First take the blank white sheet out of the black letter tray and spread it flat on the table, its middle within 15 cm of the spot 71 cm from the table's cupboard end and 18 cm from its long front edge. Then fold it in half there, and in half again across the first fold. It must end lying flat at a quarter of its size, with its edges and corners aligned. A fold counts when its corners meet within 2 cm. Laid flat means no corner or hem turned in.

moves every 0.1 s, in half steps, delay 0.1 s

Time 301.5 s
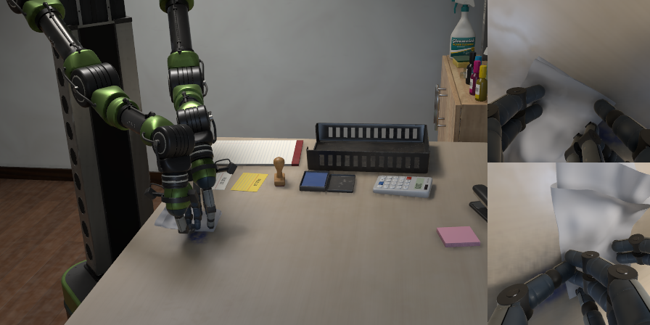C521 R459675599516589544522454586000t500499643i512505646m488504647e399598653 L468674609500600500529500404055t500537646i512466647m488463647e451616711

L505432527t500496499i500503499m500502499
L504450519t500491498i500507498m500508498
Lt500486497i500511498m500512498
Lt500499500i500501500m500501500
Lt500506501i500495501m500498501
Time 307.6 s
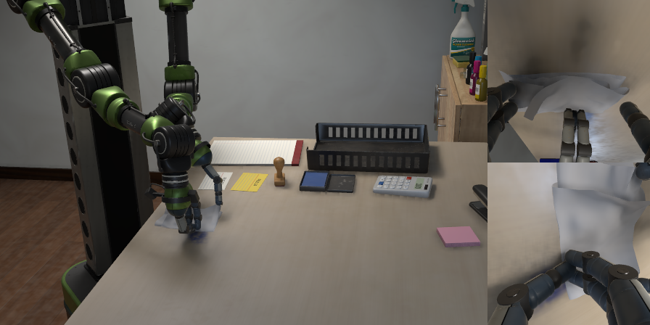C521 R459675599516589543523454586000t500499643i512505646m488504647e399599653 L459668621495586450598495482112t500565645i512436646m488437646e443631738

hold
L500506498506500501500
L498512498512500501500
L498516496516500500500
L496516496518500500500
L496514496518498500500
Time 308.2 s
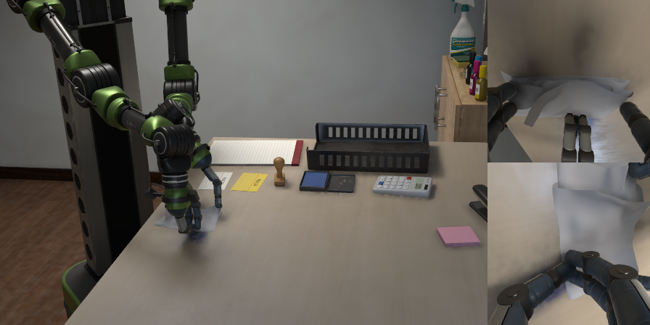C521 R459675599516589543523454586000t500499643i512505646m488504647e399599653 L459670621495589454598496481112t500565645i512436646m488436646e443630735

L496514496518498502500
L498514496516500502500
L498512498514500502500
L500508498510500501500
hold
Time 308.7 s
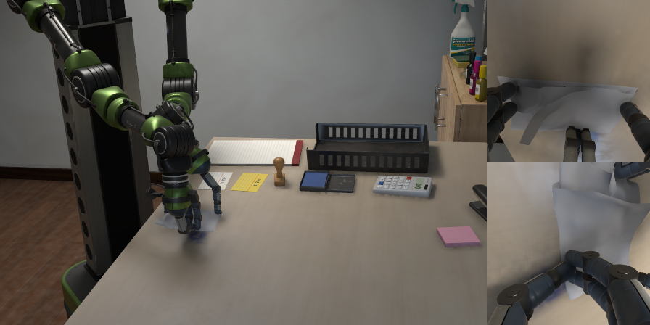C521 R459675599516589543523454586000t500499643i512505646m488504647e399599653 L458673620494594466598499482112t500565645i512436646m488436646e443627729

hold
hold
hold
R499506508 L500504500m500500501
R499496508 L500506500
R495484506 Li500500501m500500501
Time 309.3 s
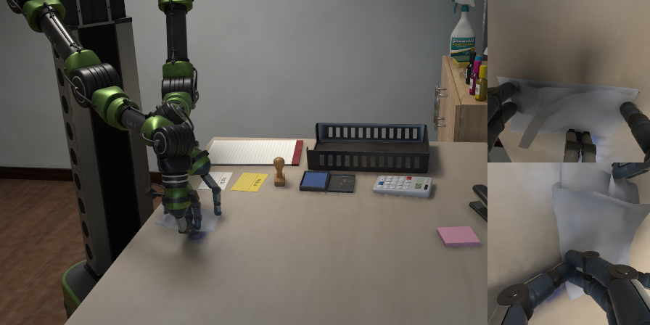C521 R459675599516589543523454586000t500499643i512504646m488504646e399599653 L458674620494595468598500482112t500565645i512436646m488436646e443627727

R488472503 L500506502i500500501
R472466497502500500500
R455466493504500498500
R434474493506500499500 Li500502501m500501500
R420482495
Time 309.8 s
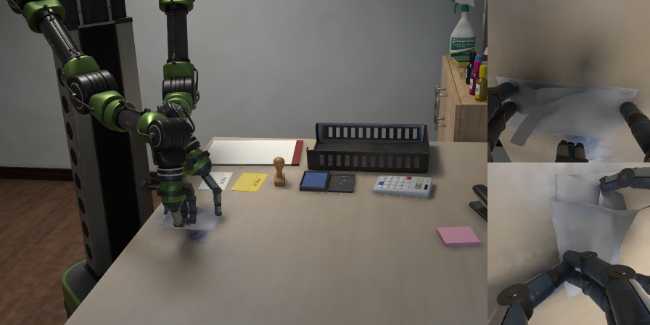C521 R456670598516588544523453585000t500498643i512503646m488503646e396604655 L458674620493595468598501481113t500565645i512435647m488436647e444627727

R419492507t500504498i500495498m500495498
R426496518502500500500
R440500532 Lt500499501
R457502539t500503499i500496498m500496498
R478506550t500499500i500499499m500499499
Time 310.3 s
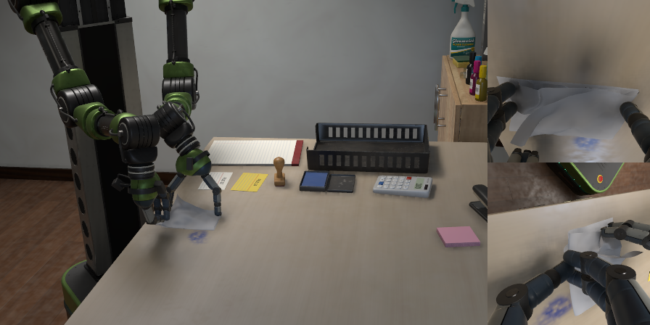C521 R440668600516587546523452584000t500497644i512503646m488503646e385614660 L458674620493595468598501481112t500565645i512436647m488436647e444627727

R496510554t500498501i500500499m500500499 Lm500500499
R505508541t500499500 Lt500498501i500502501m500501500
Rt500501500i500499500m500499500 Lt500494501i500505501m500504501
Rm500498500 Lt500492501i500507501m500506501
Lm500505501
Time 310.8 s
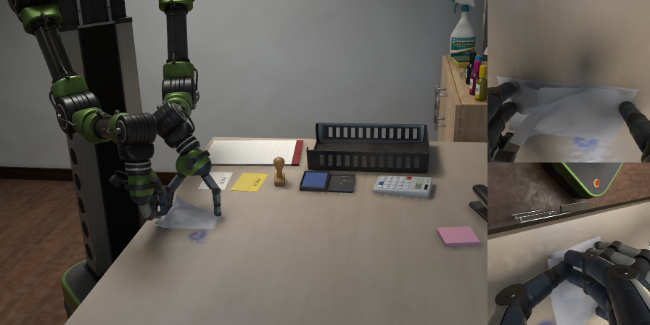C521 R438669609516587546523451584000t500496644i512504646m488504646e382620667 L458674620493595468598501481110t500564647i512436647m488437647e444627727

R500500502t500499500m500499499
Ri500499499 Lt500499500i500506501m500502500
Lt500501500i500505501m500501500
Rt500501500i500499499m500499499 Lt500502499i500504501
R500498502 Lm500500499
R500498504 Lt500502499m500499500
hold
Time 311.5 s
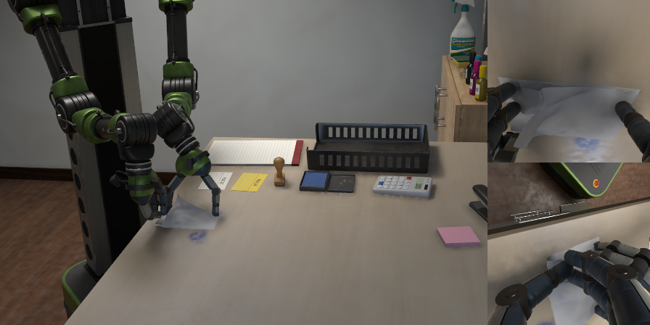C521 R438669609516587546523451584000t500496644i512504646m488504646e382620667 L458674620493595468598501481105t500560646i512436646m488440647e443627727

Li500504501
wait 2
R505510507
R509518511
R509526513
R505524509
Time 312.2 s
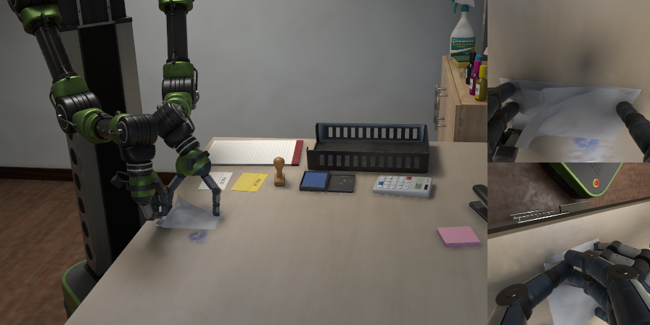C521 R438671610516587546523451584000t500496644i512504646m488504646e382620668 L458674620493595468598501481107t500561646i512436646m488438647e443627727

R504518504i500497500m500498500
R500512500t500504498i500494498m500495498
R498506496t500509495i500490496m500491496
R495502491t500510495i500490495m500490496
R495500487m500491496
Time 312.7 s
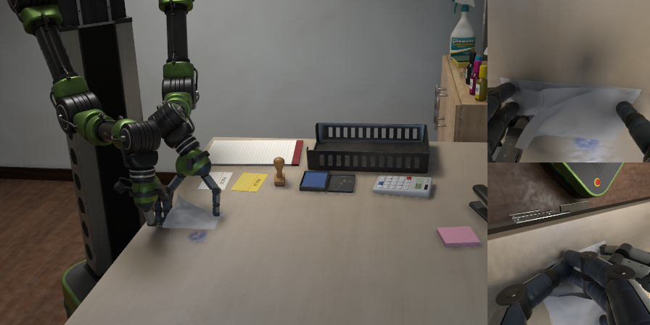C521 R439675610516587546523451584000t500497644i512503646m488503646e382620668 L458674620493595468598501481107t500561646i512436646m488438647e443627727

R493500487
R493500487
R493498487
R495498491
hold
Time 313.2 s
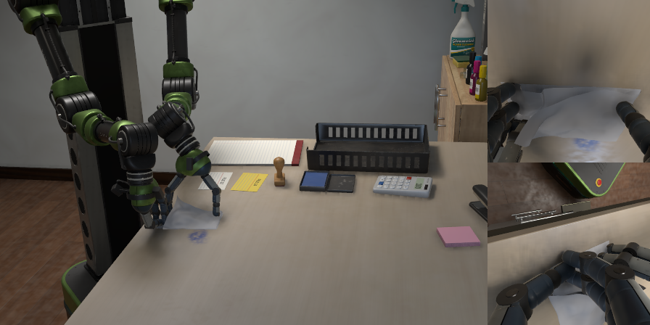C521 R438675607516587546523451584000t500498643i512502646m488502646e382619666 L458674620493595468598501481107t500561646i512436646m488438647e443627727

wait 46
R500498500
R500490500
R500484498
R501482490
R502488480
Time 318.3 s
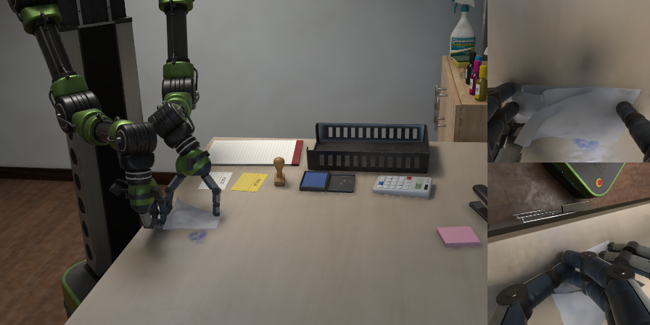C521 R438674607516587546523451584000t500498643i512502646m488502646e382619666 L458674620493595468598501481107t500561646i512436646m488438647e443627727

R502498478498500500500
R502508480
R501514488496500502500
R501516494494500501500
R500518500
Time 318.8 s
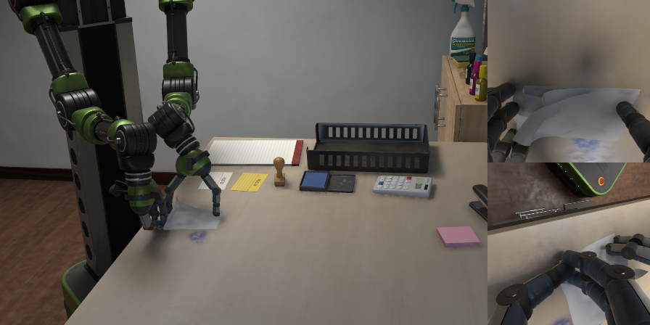C521 R438674602516588545523452585000t500498643i512502646m488502646e383617663 L458674620493595468598501481107t500561646i512436646m488438647e443627727

R500518502
R500516502
hold
hold
hold
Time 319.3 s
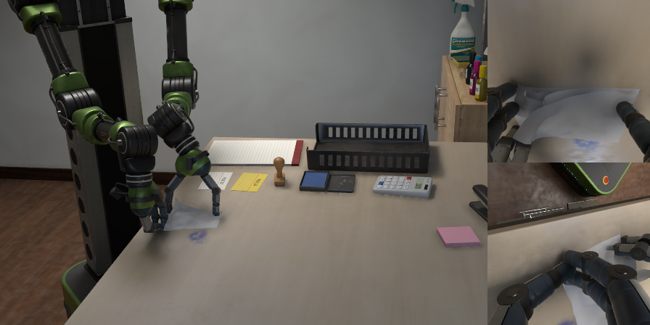C521 R438675602516589543523454586000t500499643i512503646m488503646e384616663 L458674620493594468598501482107t500561646i512437646m488438647e443626727

L502498500
L500488500
L500476500498500496500
L500466498499500494500
L498466496503500494500
L497470492507500493500
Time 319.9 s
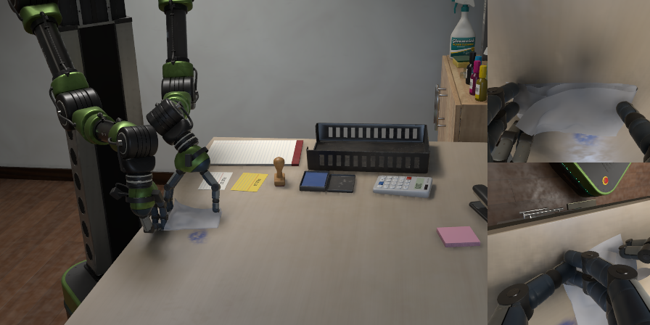C521 R438675602515589544523454586000t500499643i512504646m488503646e384616663 L458671620495594468598499482105t500561646i512440647m488438647e443627727

L497480492t500504500i500496500m500498500
hold
hold
hold
hold
